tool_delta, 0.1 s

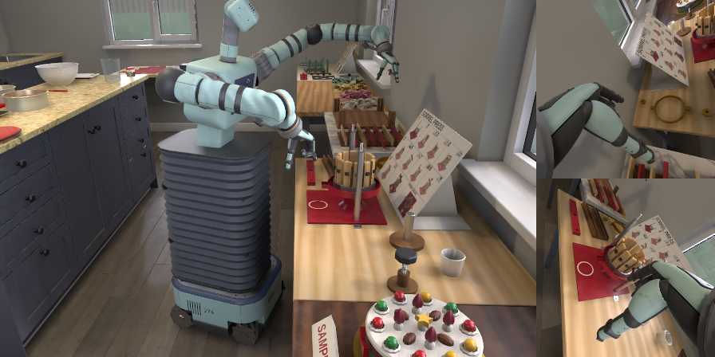R 86 409 1088, 1 100 3, 79 -3 61, 60, tips 13 -10 103, 13 89 104, 5 37 63. L 492 306 1782, -14 98 -11, -61 0 79, 61, tips 13 11 103, 13 -89 104, 5 -37 63. Base. Camera 629, -1 39 92, 100 2 0

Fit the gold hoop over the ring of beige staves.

R500500500500500500499t500500500i500501500m500500500 L500500500500500500499t500500500i500500500m500501500 B501500440
